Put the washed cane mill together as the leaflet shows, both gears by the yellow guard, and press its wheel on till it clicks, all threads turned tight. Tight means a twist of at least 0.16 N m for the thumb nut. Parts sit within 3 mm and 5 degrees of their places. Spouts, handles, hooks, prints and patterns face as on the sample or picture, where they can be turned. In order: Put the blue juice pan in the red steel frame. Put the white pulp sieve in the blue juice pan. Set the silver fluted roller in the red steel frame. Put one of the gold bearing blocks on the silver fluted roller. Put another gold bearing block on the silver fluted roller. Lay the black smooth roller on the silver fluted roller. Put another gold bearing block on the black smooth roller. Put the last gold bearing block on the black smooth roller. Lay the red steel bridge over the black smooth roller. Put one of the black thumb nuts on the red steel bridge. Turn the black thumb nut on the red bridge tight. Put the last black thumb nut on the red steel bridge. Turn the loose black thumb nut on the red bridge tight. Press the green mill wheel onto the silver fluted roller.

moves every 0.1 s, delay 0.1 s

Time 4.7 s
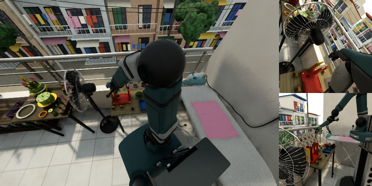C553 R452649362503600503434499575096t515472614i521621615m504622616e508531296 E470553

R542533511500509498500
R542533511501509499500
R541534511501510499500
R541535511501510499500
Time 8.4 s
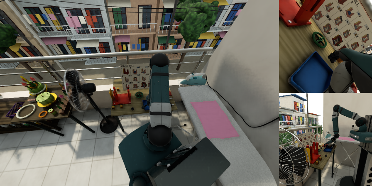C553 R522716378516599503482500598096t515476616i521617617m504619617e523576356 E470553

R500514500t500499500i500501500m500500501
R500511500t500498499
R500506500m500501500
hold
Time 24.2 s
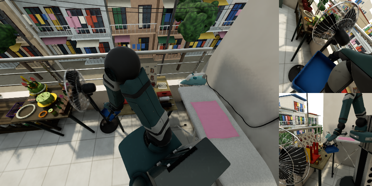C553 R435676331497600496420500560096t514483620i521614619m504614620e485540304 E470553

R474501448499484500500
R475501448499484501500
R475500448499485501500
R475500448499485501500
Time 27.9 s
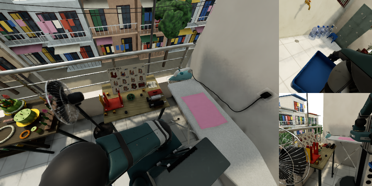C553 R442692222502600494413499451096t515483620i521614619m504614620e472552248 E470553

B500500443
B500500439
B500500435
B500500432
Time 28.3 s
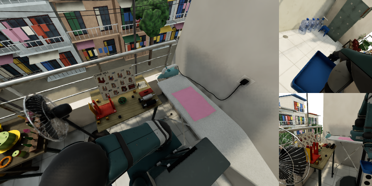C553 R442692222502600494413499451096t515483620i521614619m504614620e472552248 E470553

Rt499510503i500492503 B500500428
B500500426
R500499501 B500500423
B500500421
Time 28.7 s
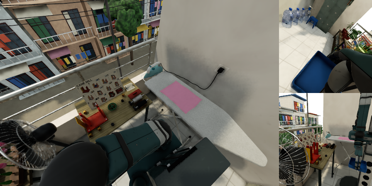C553 R442692222502600494413499451096t514483620i521614619m504614620e472552248 E470553

Rt500512503i499491503m500495502 B500500419
R500500500 B500500417
B500500415
B500500415
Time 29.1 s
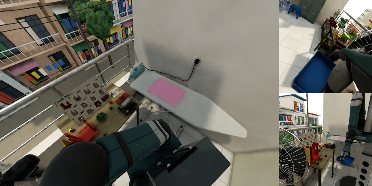C553 R442692222502600494413499451096t514483620i521614619m504614621e472552248 E470553

B500500414
B500500414
B500500414
B500500414
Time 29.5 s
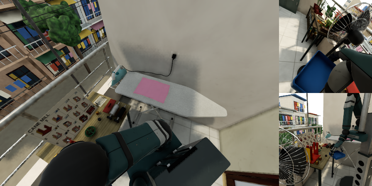C553 R442692222502600494413499451096t514483620i521614619m504614621e472552248 E470553

B500500416
B500500416
B500500418
B500500419
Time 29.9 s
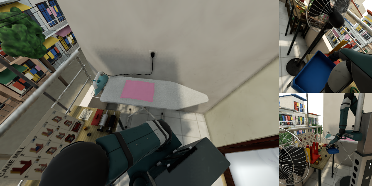C553 R442692222502600494413499451096t514483620i521614619m504614621e472552248 E470553

B500500422
B500500425
B500500428
B500500431
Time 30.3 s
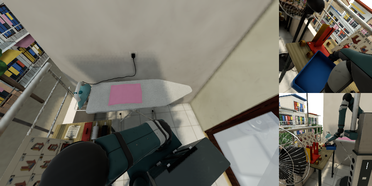C553 R442692222502600494413499451096t514483620i521614619m504614621e472552248 E470553

B500500434
B500500437
B500500441
B500500445
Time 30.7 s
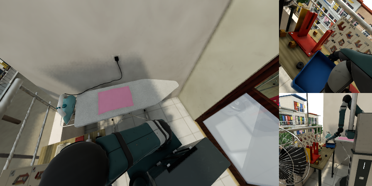C553 R442692222502600494413499451096t514483620i521614619m504614621e472552248 E470553

B500500449
B500500455
B500500459
B500500464
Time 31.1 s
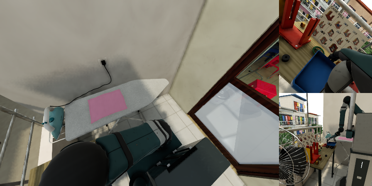C553 R442692222502600494413499451096t514483620i521614619m504614621e472552248 E470553

B500500469
Rt501512504i500490504 B500500474
R501500499 B500500479
B500500485
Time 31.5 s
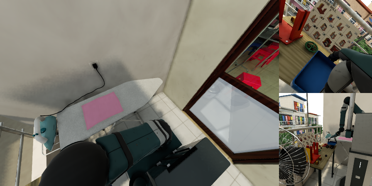C553 R442692222502600494413499451096t515482620i521613620m504613621e472552247 E470553

B500500490
hold
B495500500
B485500504
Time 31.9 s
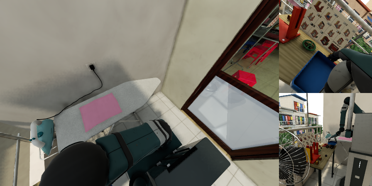C553 R442692221502600494413499451096t515482620i521613620m504613621e472552247 E470553

B472500508
R501499498501500500500 B460500511
B450499513
B443499514
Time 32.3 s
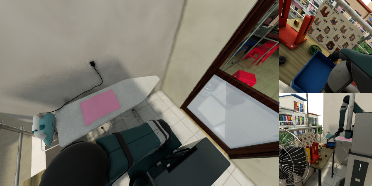C553 R442691221503600494413500451096t515482620i521613620m504613621e472552247 E470553

B439499514
B437499513
B437499514
B441499513
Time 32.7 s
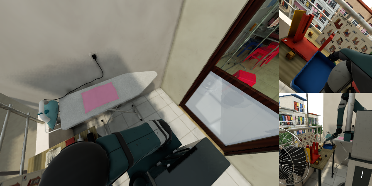C553 R442691222503600495413500451096t515482620i521613620m504613621e472552248 E470553

B448499512
Rt500514504i500492503m500497501 B457500510
R500500501 B467500507
B479500506
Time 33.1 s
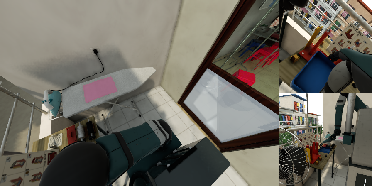C553 R441692222503600495413500451096t515483620i521614620m504614621e472552248 E470553

B492500503
hold
hold
R501500500500500500500
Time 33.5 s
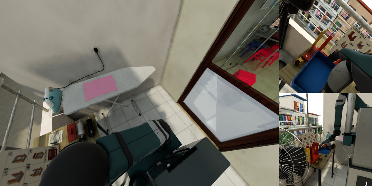C553 R442692221503600495413500451096t515483620i521614620m504614621e472552247 E470553

hold
R500499500
hold
hold
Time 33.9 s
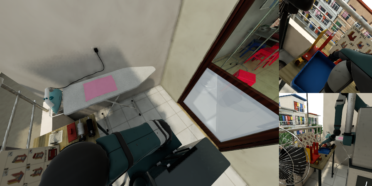C553 R442691221503600495413500451096t515483620i521614620m504614621e472552248 E470553

hold
R497504499
R493509499
R487518498500501500500
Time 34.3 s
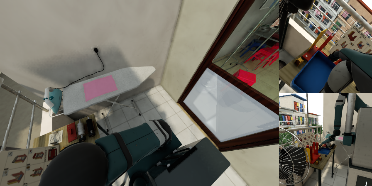C553 R440693221503600495413500451096t515483620i521614620m504614621e470554247 E470553

R482525496500502500500
R479527495
R480525495501501500500
R484517495
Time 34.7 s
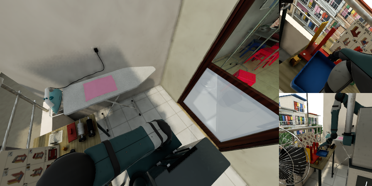C553 R432705219503600496412501453096t515483620i521614620m504614621e462564243 E470553

R489508496500501500500
R494502498
hold
hold
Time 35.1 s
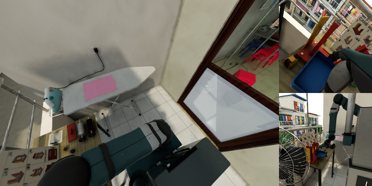C553 R429707218503600496412501453096t515483620i521614620m504614621e460567243 E470553

hold
R496500498
R491500496
R488500494
R486500493
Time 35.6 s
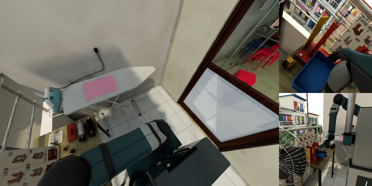C553 R426707217503600496412501453096t515483620i521614620m504614621e460567243 E470553

R485500492
R484501491
R480503489
R476505487500500501500
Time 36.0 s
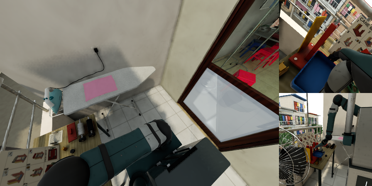C553 R419708213503600496412501453096t515483620i521614620m504614621e458570242 E470553

R474506487t499514503i499491503m501497500
R475508487
R479511489
R484513492
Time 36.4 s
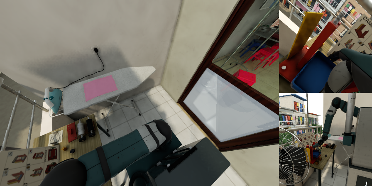C553 R409711207503600496412500453096t514484620i521614619m505614620e455576241 E470553

R490512495
R494509497
R497504499
R499501500
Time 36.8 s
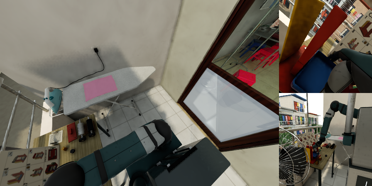C553 R404716205502600496411500453096t514484620i521615619m505614620e453581240 E470553

Rt501512503i499489503m500495501
hold
hold
R501503500
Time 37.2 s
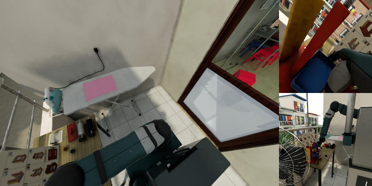C553 R404716205502600496411500453096t515484620i521614619m505614620e453581240 E470553

R501506500500500499500
R500508500
R500507500
hold
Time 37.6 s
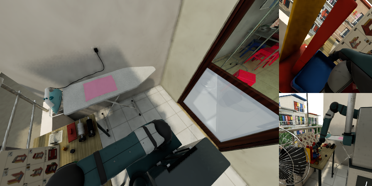C553 R404719205503600496411501454096t515484620i521614619m505614620e452583239 E470553

hold
hold
R500500500t500506502i500495502m500498501
Rt499500500i500500501m500500501
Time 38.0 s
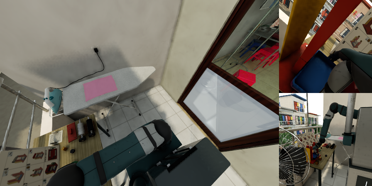C553 R404719205503600496411501454096t515484620i521614619m505614620e452584239 E470553

Rt499498499i500502498m500502498
Rt501496498i500504497m500504497
Rt502496498i500504497m500504497
Rt499497498i500503498
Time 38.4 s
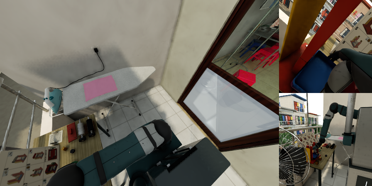C553 R404719205503600496411501454096t515480618i521618616m505617618e452584239 E470553

Rt501495498i500501500m500502499
Rt496496498
Rt499497498
Rt500498498i500500499
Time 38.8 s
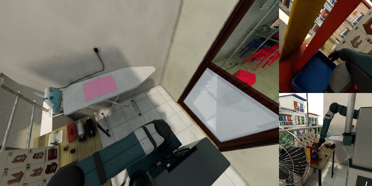C553 R404719205503600496411501454096t514475616i521620616m505620617e452584239 E470553

R500498501
R500495501
R500490500i500501500
R500485500
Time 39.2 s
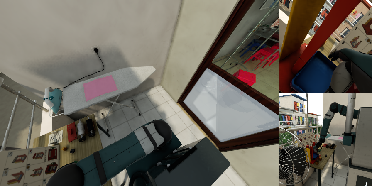C553 R404718205503600496411501454096t515474614i521620615m505620617e453582239 E470553

R501485500
R501488500
R500493500
R500497500
